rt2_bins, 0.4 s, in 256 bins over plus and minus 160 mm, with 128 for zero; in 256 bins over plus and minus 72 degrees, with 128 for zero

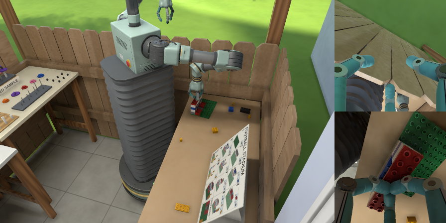R 310 -184 88, 1 0 -100, 53 -85 0, 0, tips 0 -7 128, 6 4 128, -7 3 128. L 380 271 477, 0 0 -100, 99 17 0, 60, tips 0 38 146, 33 -19 147, -33 -19 147. Base. Camera -471 -1154 1014, 38 67 -64, 85 -53 -5

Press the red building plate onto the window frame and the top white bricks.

0 128 128 152 128 128 128 255 128 120 134 136 133 135 120 133 135 128 128 128 128 128 128 148 128 128 128 128 128 128 128 128 128 128 128 128
